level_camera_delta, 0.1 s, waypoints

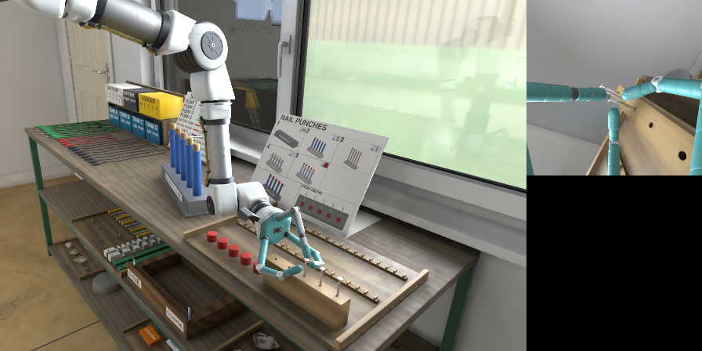R 114 412 617, 46 12 -88, -5 99 10, 22, tips 0 -17 167, 15 9 167, -16 9 168. Base. Camera 509, 1 34 94, 100 -4 0

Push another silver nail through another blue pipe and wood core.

R500500499500500500498t500502500i498499500m503499500 B500500500
